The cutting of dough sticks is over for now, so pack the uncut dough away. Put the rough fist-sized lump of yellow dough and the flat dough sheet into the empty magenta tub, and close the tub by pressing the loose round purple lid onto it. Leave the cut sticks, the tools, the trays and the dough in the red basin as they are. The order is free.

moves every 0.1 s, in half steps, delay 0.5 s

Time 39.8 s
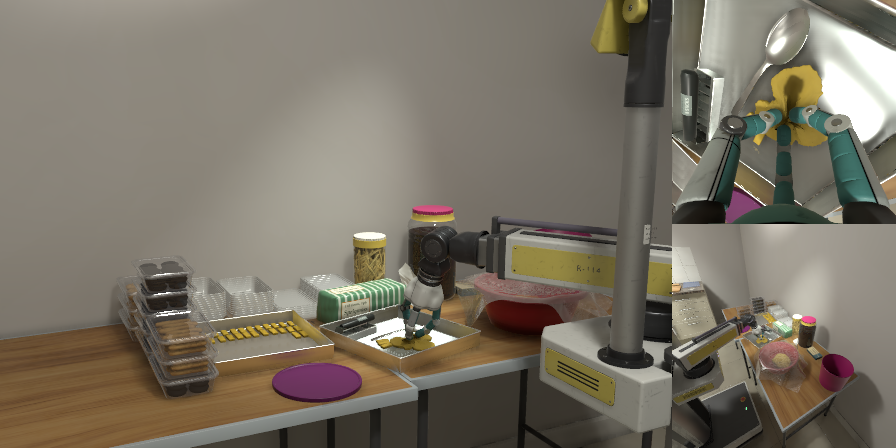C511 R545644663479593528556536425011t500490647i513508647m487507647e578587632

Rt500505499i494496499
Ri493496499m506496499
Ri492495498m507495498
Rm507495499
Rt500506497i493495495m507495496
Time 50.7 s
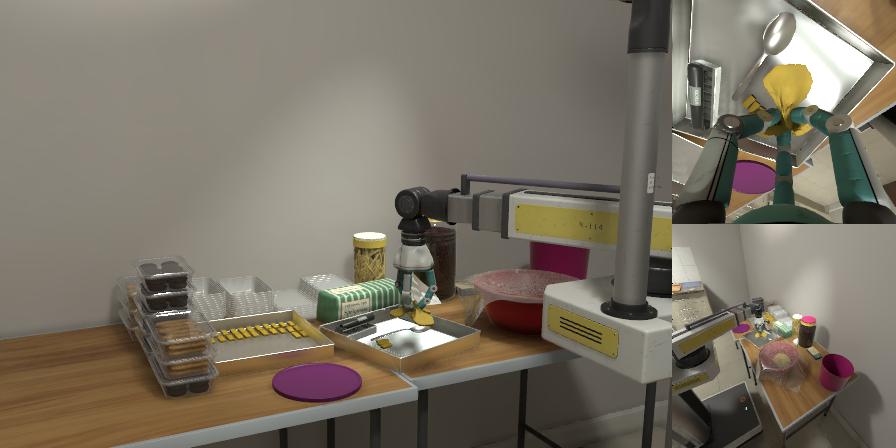C511 R544623663500600500560500420013t500487646i514509645m488507645e565562648

R502450500e500454500
R500462500e498462500
R500480500e498480500
hold
R500500500
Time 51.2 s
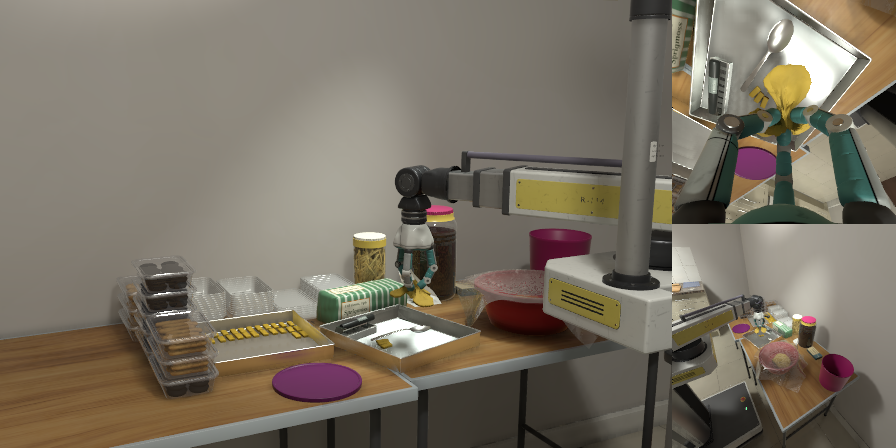C511 R544612663500600500560500420013t500487646i514509645m488507645e565549648

hold
hold
R500500502
R506500513504504504500
R513500525509508509500
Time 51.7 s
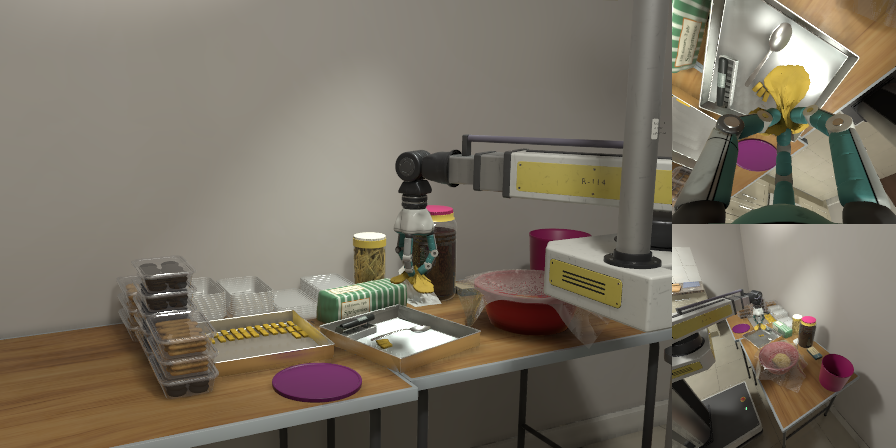C511 R544606663500600500560500420013t500487646i514509645m488507645e565544648

R522498538512510517500
R525494548516512520500
R528490557521516524500
R531484563523518526500
R533480565525518525500
R534476567525518525500
R536470569525518525500
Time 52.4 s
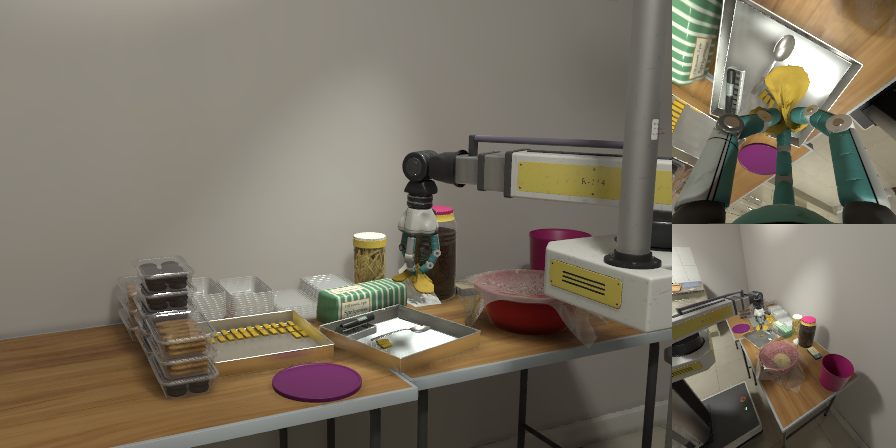C511 R548605671490599509553513416013t500487646i514509645m488507645e573544649

R540468570525518523500
R549466575524520521500
R557468582522524520500
R569472583518524516500
R577478578513524511500
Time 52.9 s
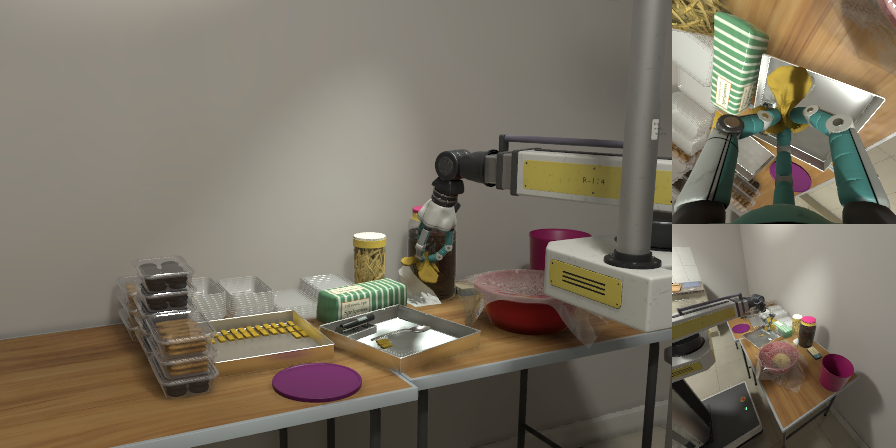C511 R555601687472591530535539415013t500487646i514509645m488507645e591544650

R583482573511526509500
R586484569509526507500
R588484567509524507500
R588484567509524507500
R588486567508522503500
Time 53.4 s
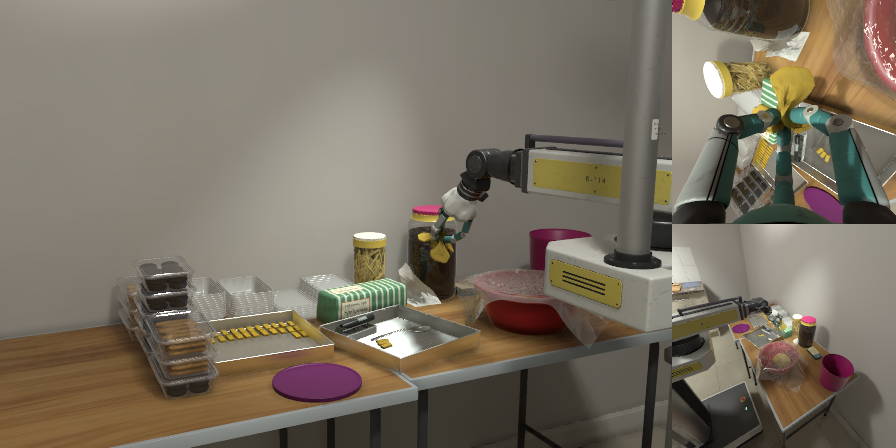C511 R570592708466578552510558419013t500487646i514509645m488507645e606544656

R588490567506522501500
R588494569504520502500
R588496571502520500500
R588496571502518498500
R588496569502518498500
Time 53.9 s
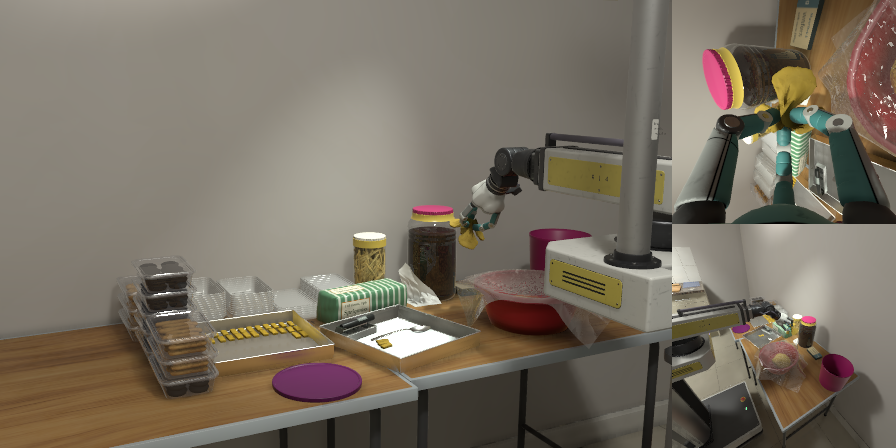C511 R594588727473571565488564424013t500487646i514509645m488507645e621544665

R588498569502516498500
R586498571502516498500
R586498571502514498500
R586498571502514498500
R588498571502514498500
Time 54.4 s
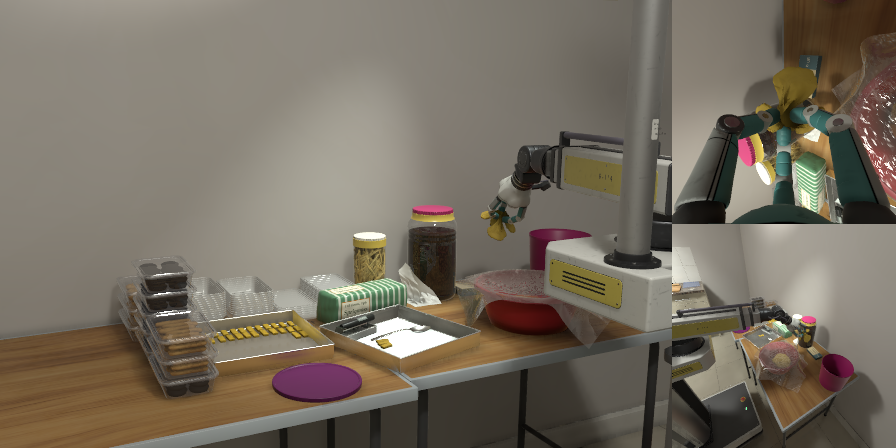C511 R618587745485569571475567430013t500487646i514509645m488507645e633544679

R586498571502514498500
R584498567502512498500
R577498564502510498500
R568498555502510498500
R555498544500508498500
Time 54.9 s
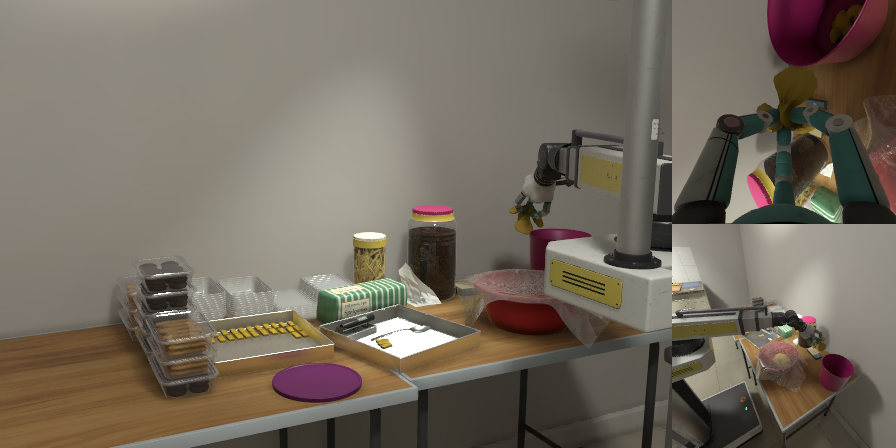C511 R644587766496568573466568435013t500487646i514509645m488507645e647544696

R542498534500506498500
R529498523
R515498512
hold
hold
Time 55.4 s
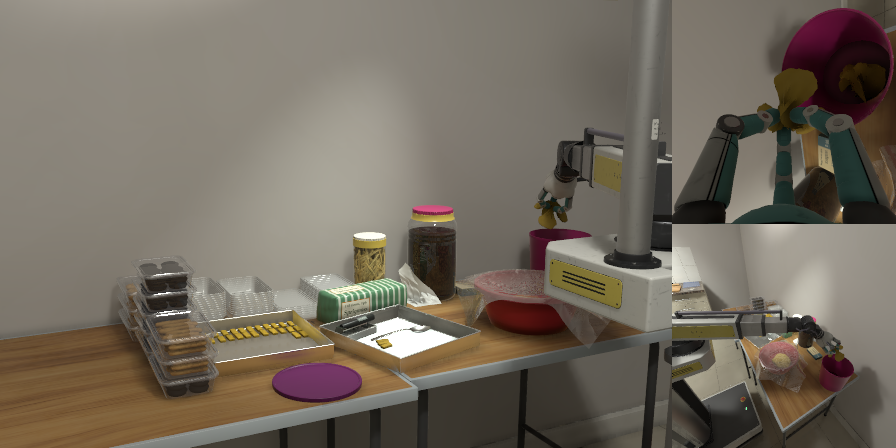C511 R662586780504568573462569438013t500487646i514509645m488507645e660544711

hold
R500508500494502499500
R500518500486502498500
R500528502479502496500
R502534504475502497500
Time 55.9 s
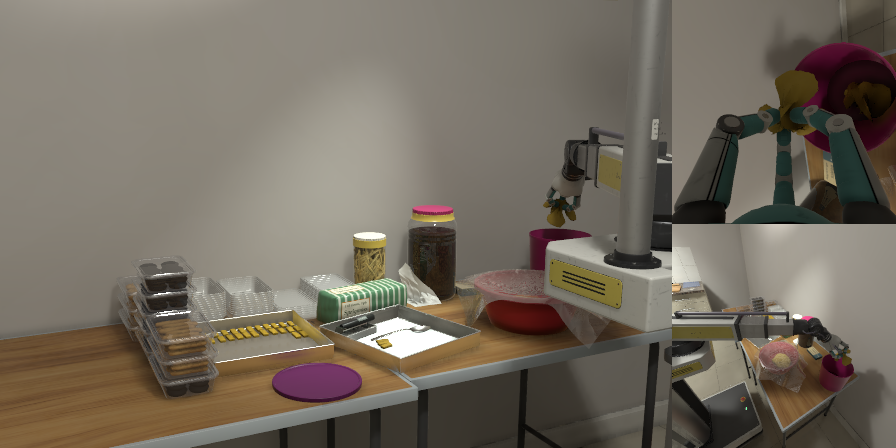C511 R667586785505568573461569439013t500487646i514509645m488507645e662544715

R502540504470504497500
R502540504465504496500
R502536504465504496500
R502532504465504496500
R502528504463504496500
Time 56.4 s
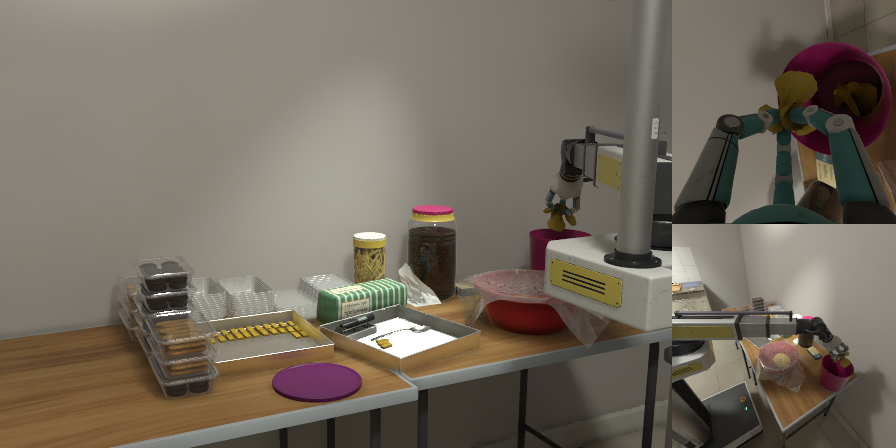C511 R668592785508577564462561431013t500487646i514509645m488507645e661544721

R502524504463502496500
R500518504465502496500
R500512504469504495500
R500508504473504497500
R502506504478502498500
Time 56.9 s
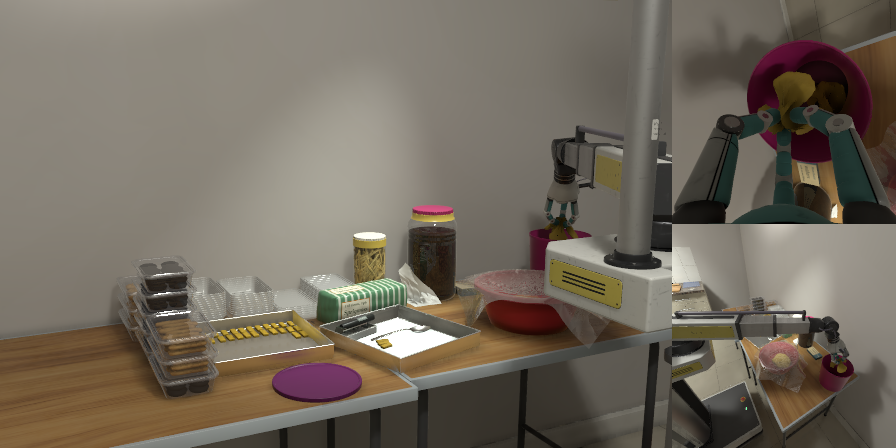C511 R668601785513592536460538416013t500487645i514509645m488507645e660545738

R502504502482500498500
R500502500488500497500
R500500500494502499500
Ri499499500
hold
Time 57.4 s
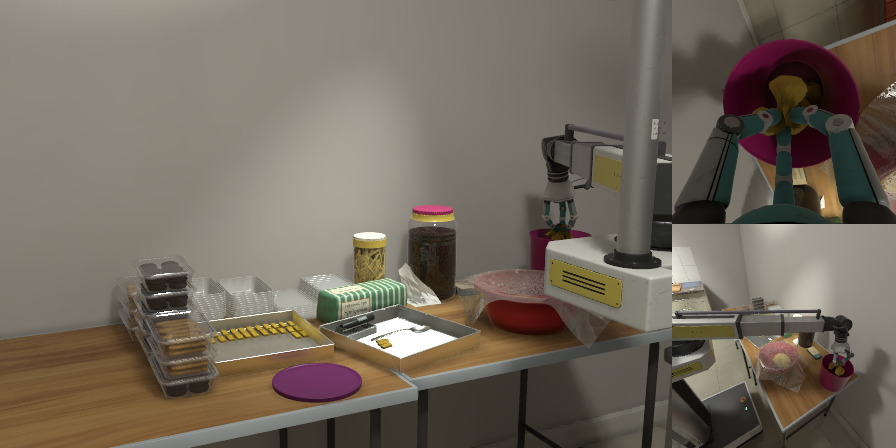C511 R669605785516598511459516410012t500487645i513508645m488507645e659544754

hold
hold
hold
hold
hold
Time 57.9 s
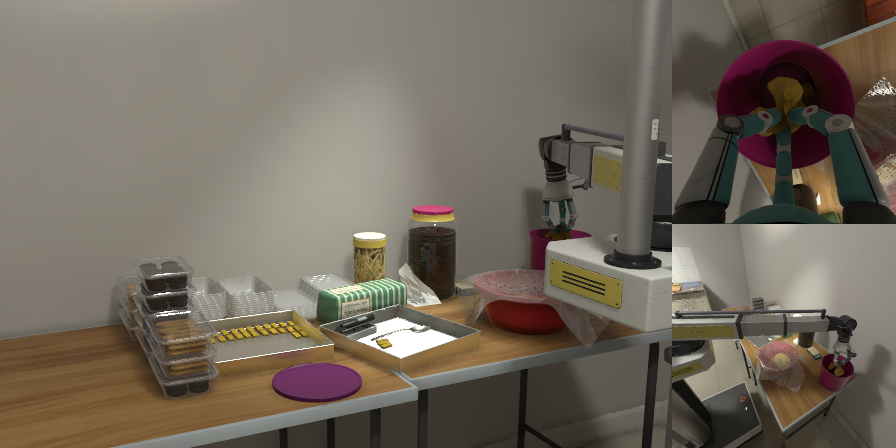C511 R669605785517598505459511410012t500488645i513508645m488507645e658545757

R500500500m502499500
R500508500t500501500e500508500
R500522500e500522500
R500538500t500500502i500500502m499501502e500536500
R500552500t500502502i499499502m501499502e502544502
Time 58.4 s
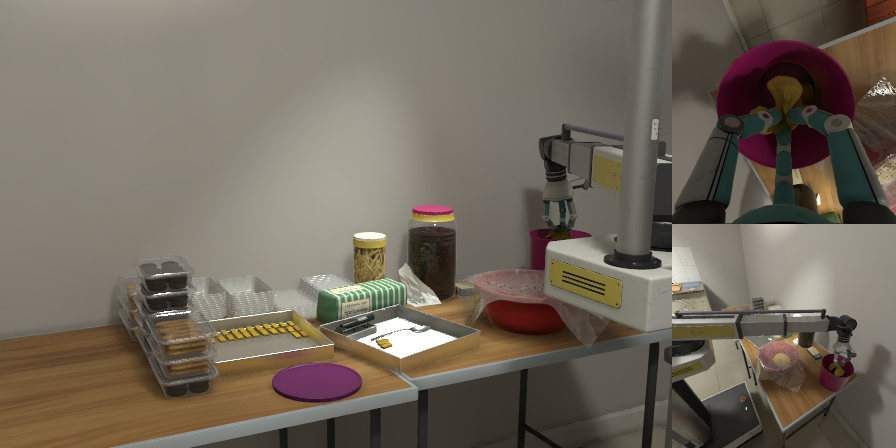C511 R669605785517598505459511410011t500488645i513508645m488506645e658545757

R500560500t500503501i498498501m502499501e504546502
R500560500t500505500i496497500m504498500e502546502
R500494500500500500500t500506500i495497500m505497500e494510499
Ri495497500e498474500
Ri495497500m505497500
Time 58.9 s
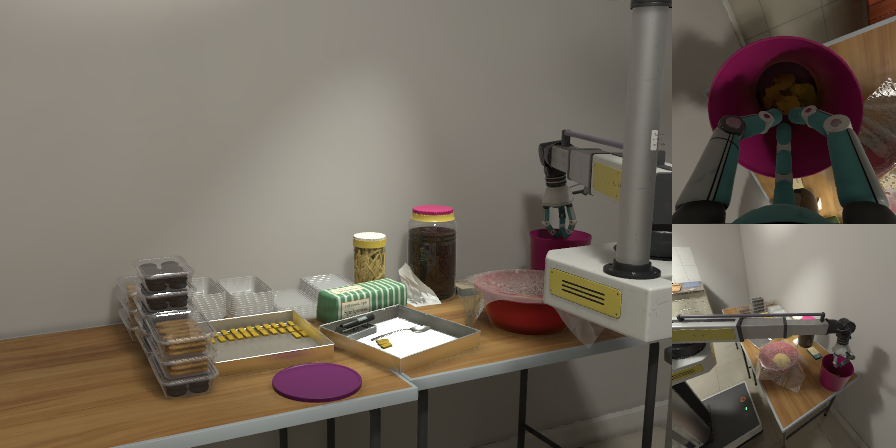C511 R669612785516599505459511410010t500489647i513508647m489506646e658551757

Rt500503498i497498498m503498498
Rt500506497i494496496m507496496
Rm506496496
Rm506496497
Rt500498499i500500499m500499498
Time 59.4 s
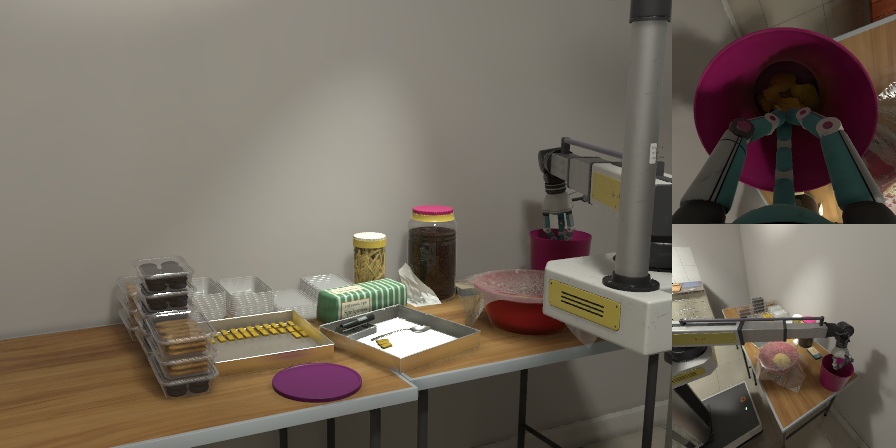C511 R669613785516599505459511410000t500494648i508505648m493505648e659553757

Rt500484500i512507500m488506500
Rt500476500i521512500m479512500
Rt500475500i521512500m479512500
Ri514508500
Rt500493499
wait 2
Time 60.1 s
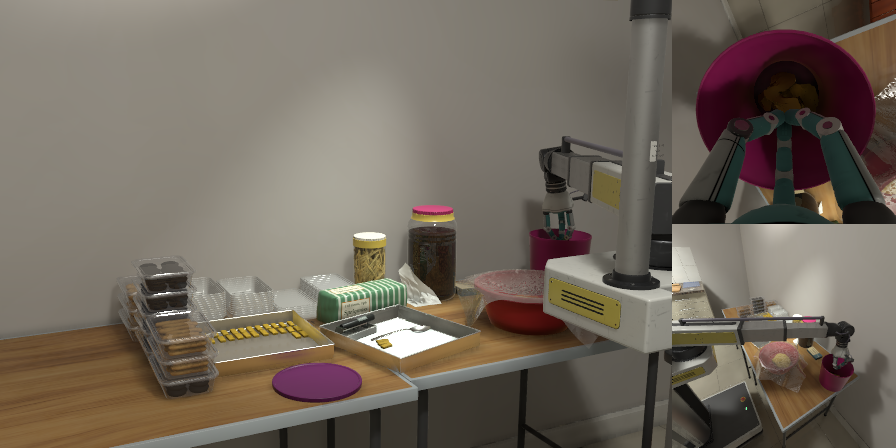C511 R669614785516599504459511410011t500486647i512507646m489506647e659553757

hold
R500498500
R500492500e500492500
R500480500e500480500
R500472500e500472500
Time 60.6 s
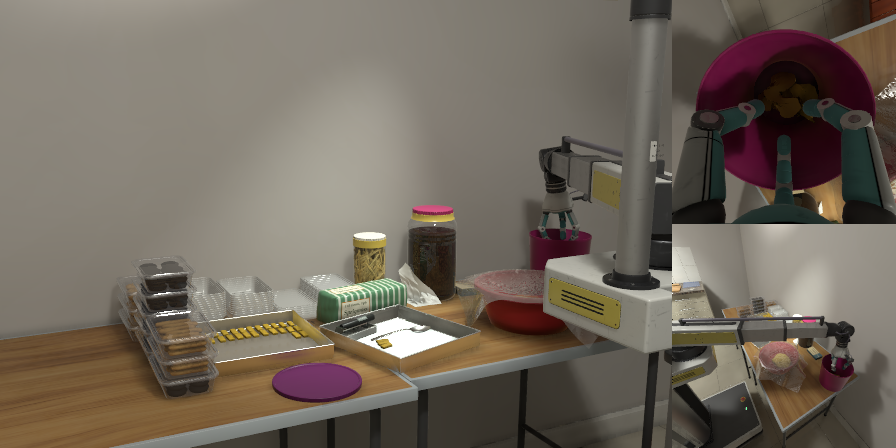C511 R669614785516599504459511410052t500466646i529517647m471517647e659553757

R500476500e500476500
hold
hold
hold
hold
hold
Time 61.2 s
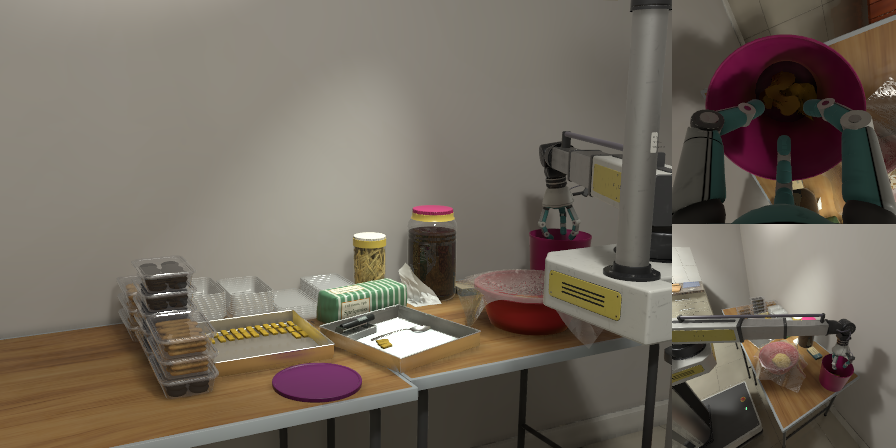C511 R669609785516599504459511410052t500466646i529517647m471517647e659548757

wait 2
R500500498508500501500
R500498498514498500500
R500494496522498502500
R498492498528496503500
R498486496535496504500
R498480496539496504500
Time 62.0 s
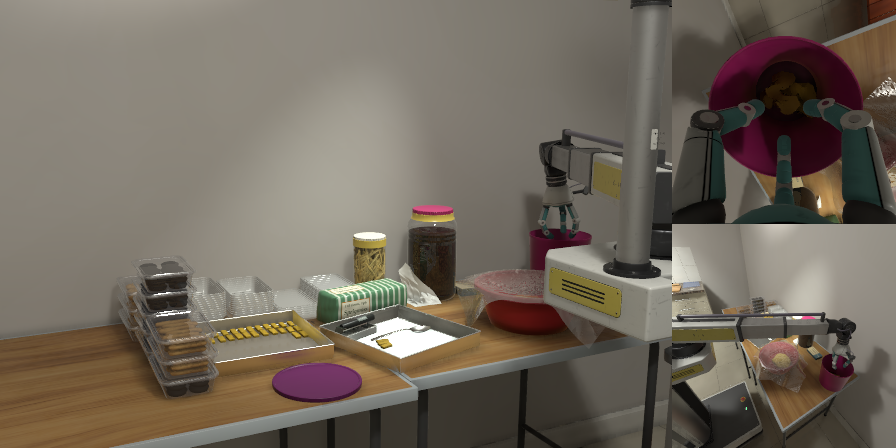C511 R669609785516599506459513410052t500466646i529517647m471517647e659548756

R497474494539496504500
R497470494539496504500
R497464494539496504500
R493458493539496504500
R476454481539494504500
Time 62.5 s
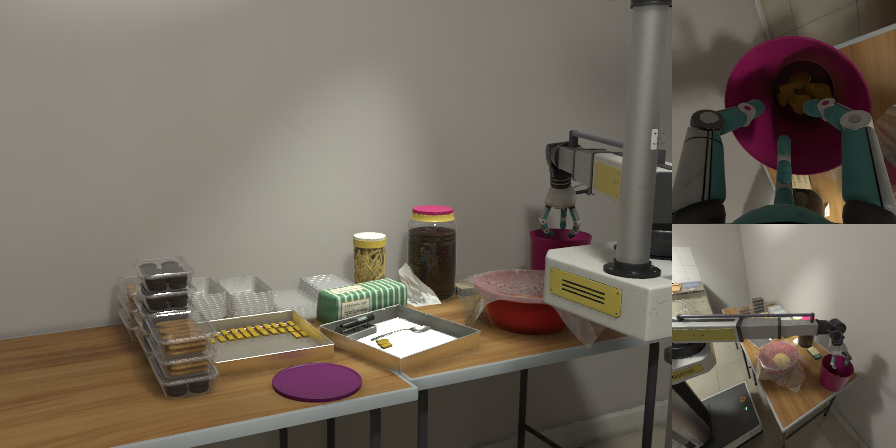C511 R668606785513594533461535415052t500466646i529517647m471517647e660548740

R458454464537490504500
R436462447528488503500
R421474438518486502500
R412486433510484503500
R412496431504484502500
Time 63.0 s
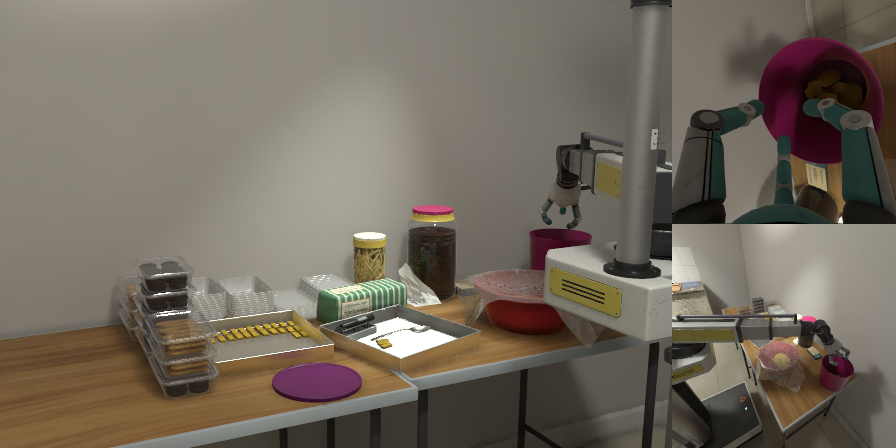C511 R666596784508577563462561431052t500466646i529517647m471517647e660548720

R414502431500484500500
R412504433496484498500
R412504433496484498500
R412506433496482498500
R412506431496482500500
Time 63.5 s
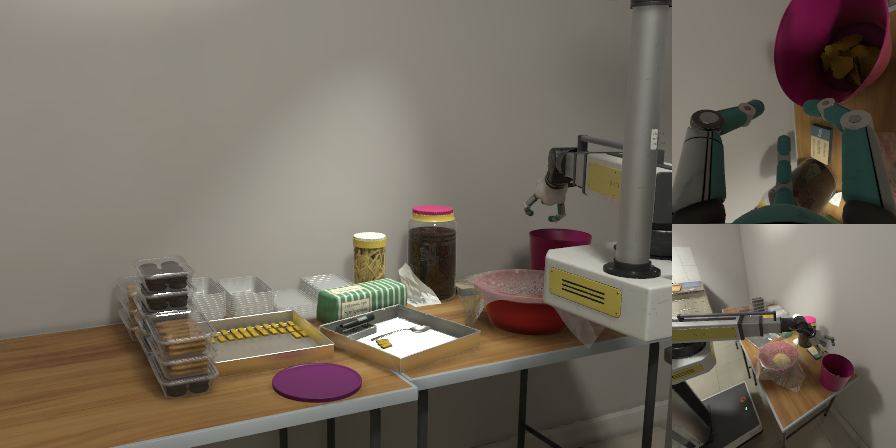C511 R645589768498566575469571436052t500466646i529517647m471517647e648548697

R412506433498482500500
R412506433498482498500
R412504433498480498500
R412502433498480500500
R410502435496478500500
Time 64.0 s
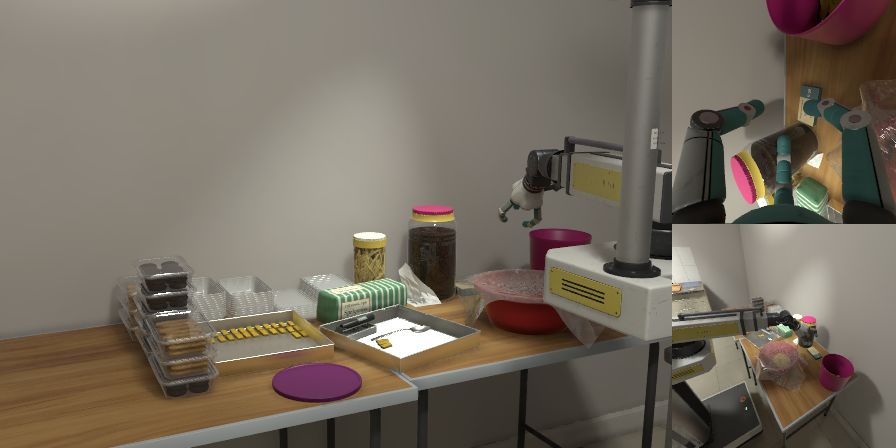C511 R619591748487569571481569430052t500466646i529517647m471517647e634548682

R410504435496478498500
R411504437498478498500
R410504435498478498500
R409506438498478498500
R409504438498478498500
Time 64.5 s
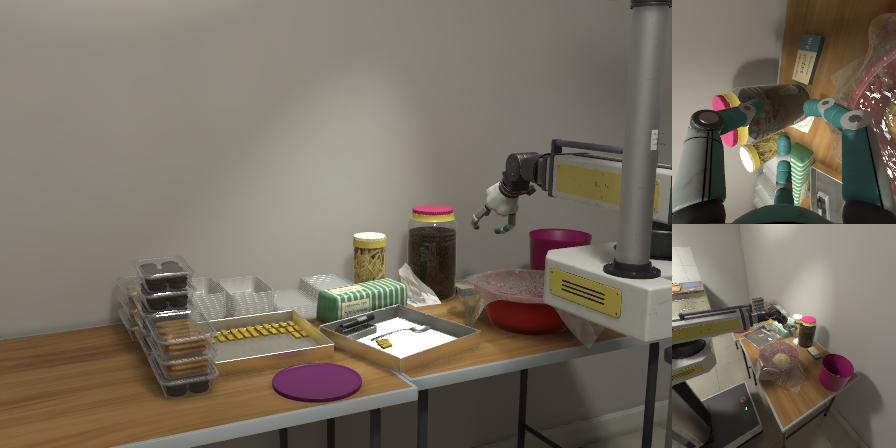C511 R597592732477570567493568427052t500466646i529517647m471517647e621548668

R409504438498478498500
R409502438500476500500
R409500440500476500500
R409498440500478502500
R409498438502478500500
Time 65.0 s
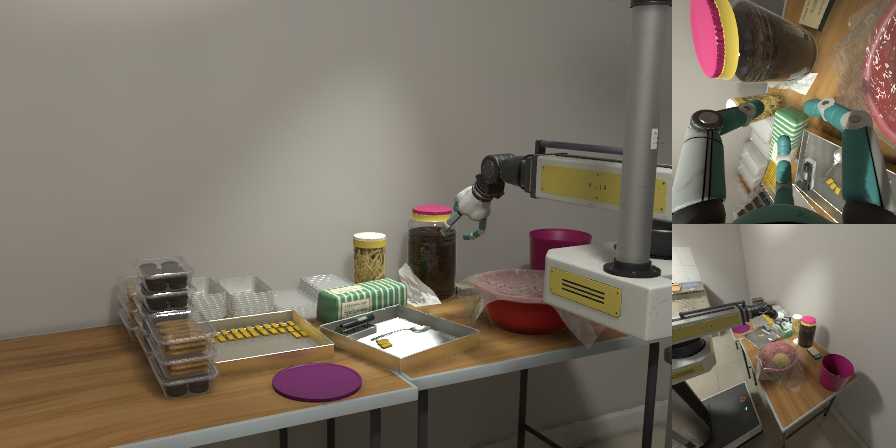C511 R573593716466572560510566426052t500466646i529517647m471517647e607548657

R410498435502478500500
R412500433500478500500
R414502431498478500500
R418504429498476498500
R423504422498476496500
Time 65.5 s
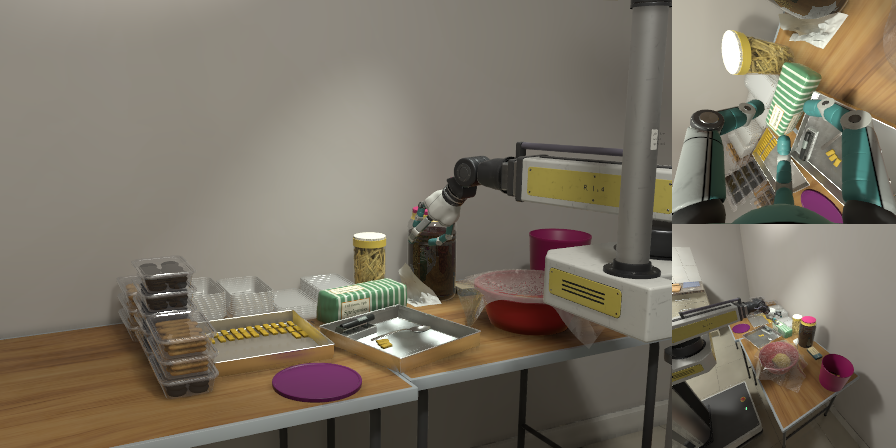C511 R548593699455572553525567430052t500466646i529517647m471517647e593548648

R427506418498478496500
R434508413495480494500
R442510408495478494500
R449510403495478492500
R453512401495478492500
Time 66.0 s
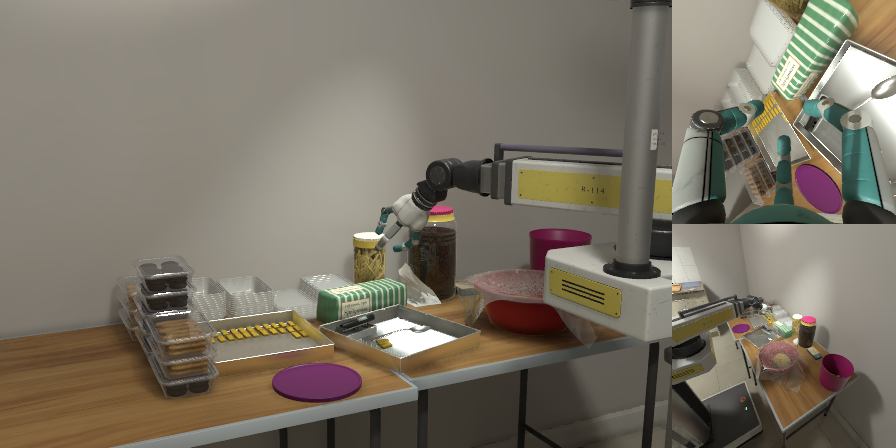C511 R525593680447573543540566436052t500466646i529517647m471517647e578548639

R453514403495478489500
R453518403494478487500
R451524405492480481500
R453530407489482475500
R457532416489482469500
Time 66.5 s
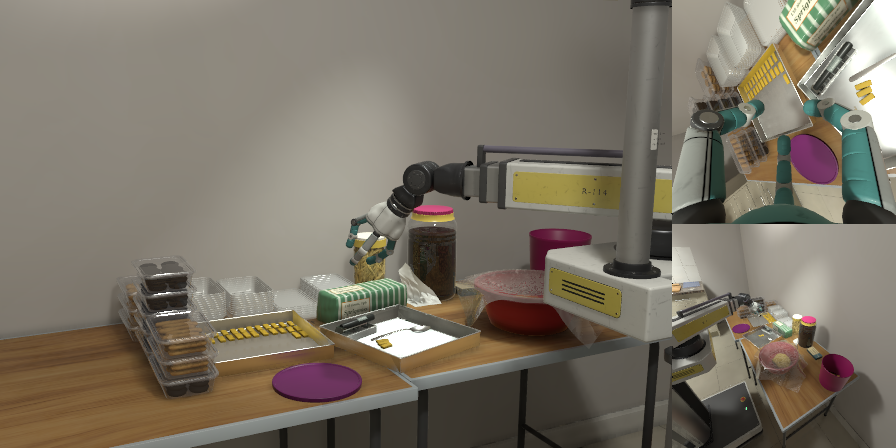C511 R510596655444578530555561443052t500466646i529517647m471517647e566548625

R461530424488484467500
R464528431488486465500
R467524435490488465500
R467518437492488465500
R469512441492488467500
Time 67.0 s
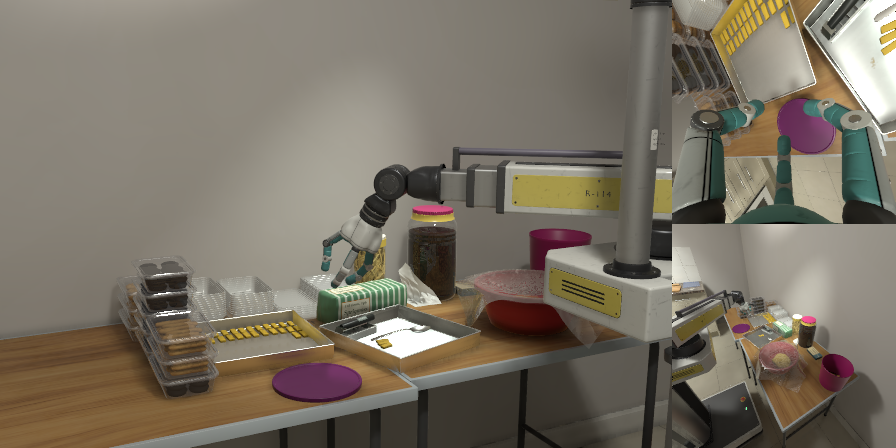C511 R498603630457589515575545451052t500466646i529517647m471517647e548549614

R474508449493490471500
R479504458495492476500
R484502468496494482500
R487502477497496488500
hold
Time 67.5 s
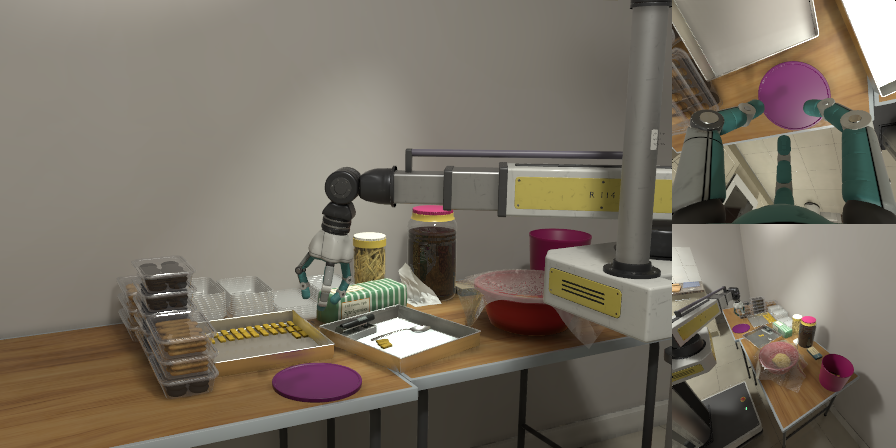C511 R490609612485599504590515458052t500466646i529517647m471517647e523548606

hold
R500498500500500500500
hold
Rt500499500i501500500m499500500
Rt500488502i510506502m490506502
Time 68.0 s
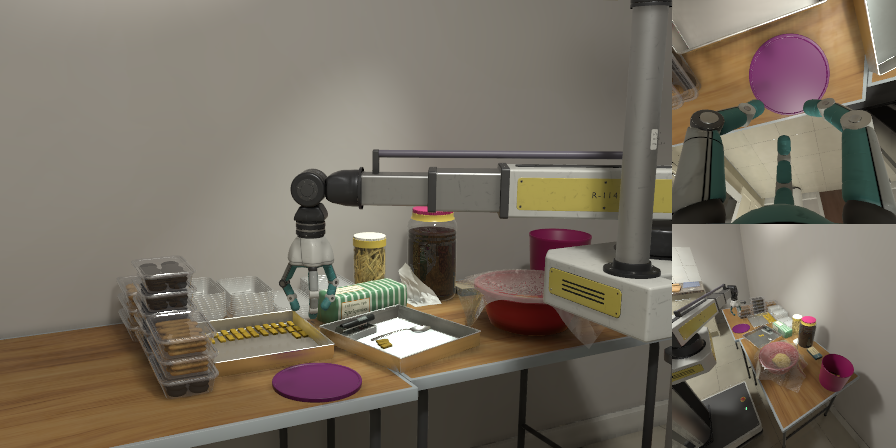C511 R486610604500600500593500463052t500466646i529517647m471517647e511549601

Rt500463501i533519501m467519501
Rt500441491i551530492m449530492
Rt500439481i554531482m446531482
Rt500459480i539523479m460523479
Rt500480486i521512485
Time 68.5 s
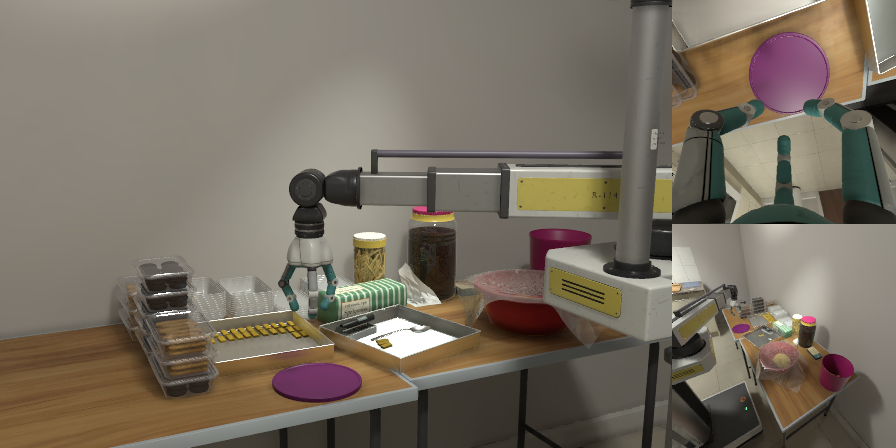C511 R486610604500600500593500463056t500464647i531518647m469518647e511548601

Rt500495495
Rt500494494
hold
R502500500
R512500503
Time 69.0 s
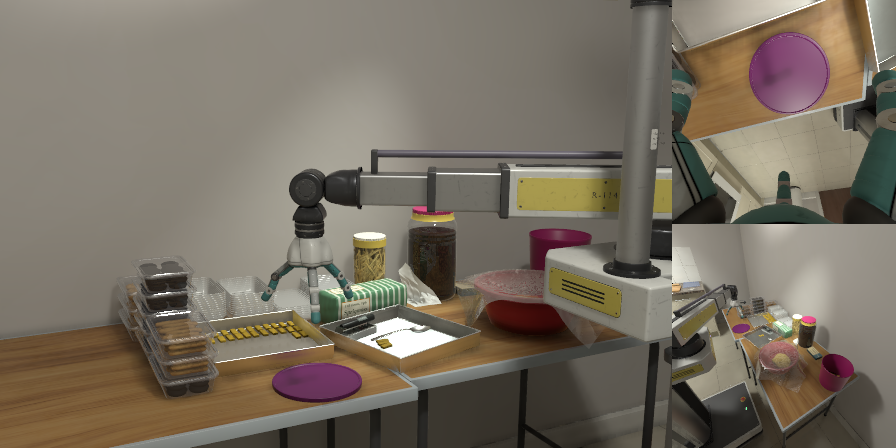C511 R486610604500600500593500463142t500397633i592553631m407554631e511548601

R523500504
R518500502
hold
hold
hold
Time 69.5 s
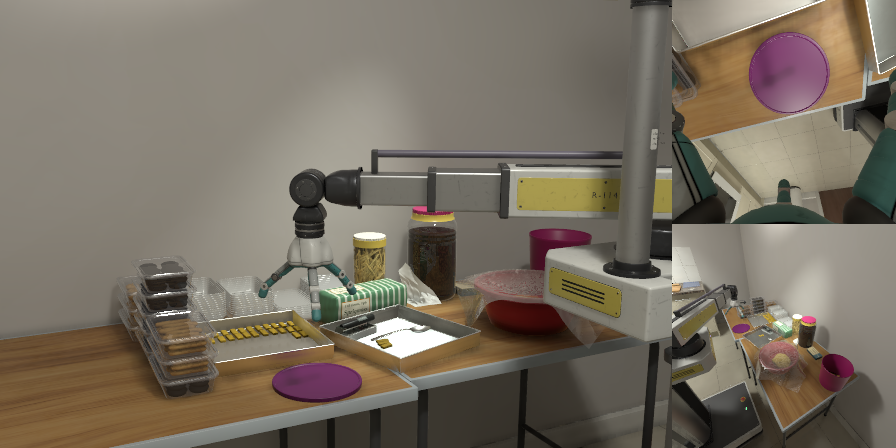C511 R487610604500600500593500463142t500391627i595555629m404555628e512548601

hold
R500504502
R500512502e498512500
R500524500e498524500
R500536500e498536500
R500546500e498542500
R500556500e498546500
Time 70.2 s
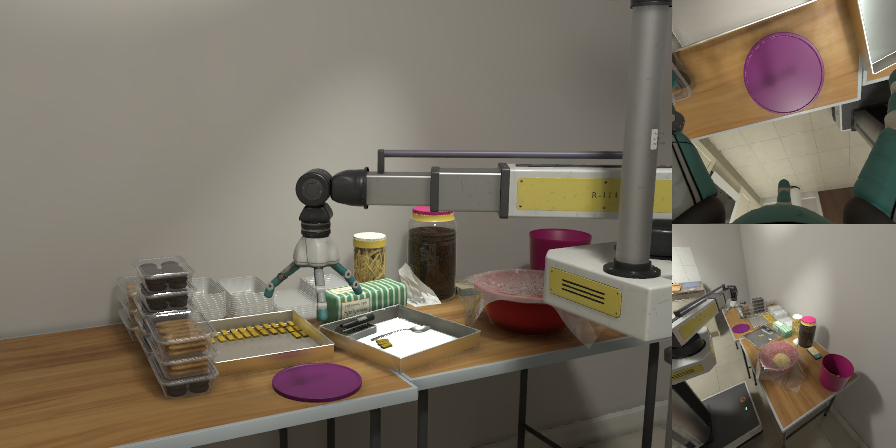C511 R489610605500600500593500463142t500391627i595555629m404555628e514549602

R500558500e500546500
R500560500e500546500
R500558500e500546500
R502560500e500546500
R502558500e500546500
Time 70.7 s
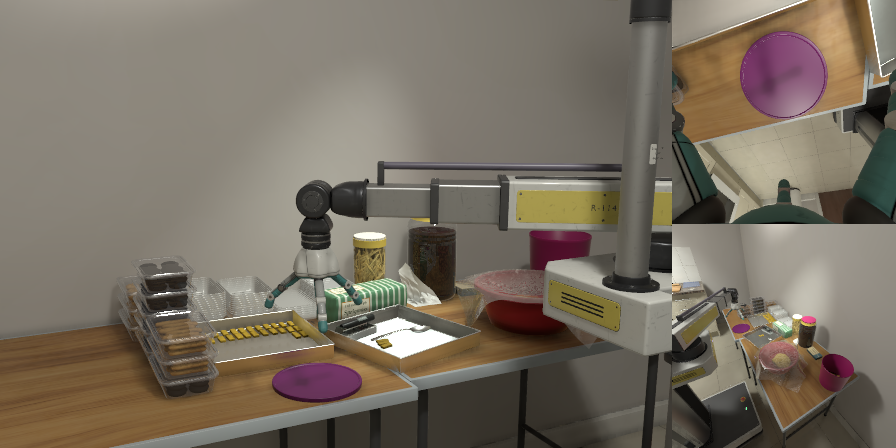C511 R489620605500600500593500463142t500391627i595555629m404555628e514558602

R500560500e498546500
R500558500e498546500
R500556500e498546500
R500558500e498546500
R500558500e498546500
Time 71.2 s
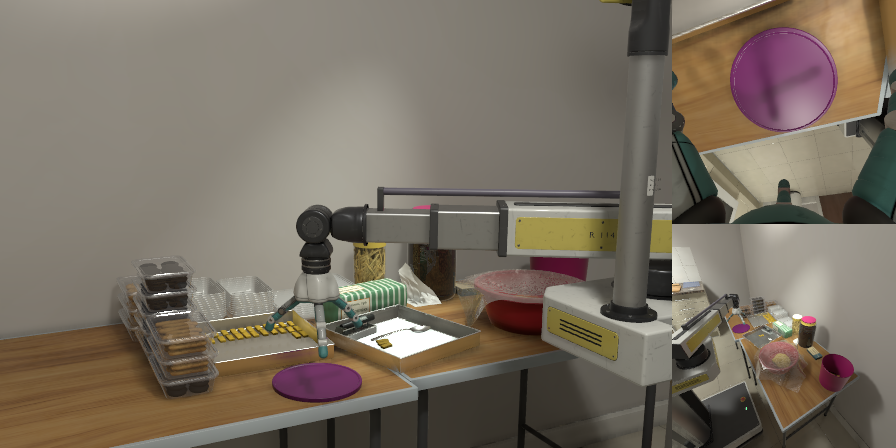C511 R489632605500600500593500463142t500391627i595555629m404555628e514571602

R500558500e498546500
R500552500e498546500
R500540500e498540500
R500524500e498524500
hold
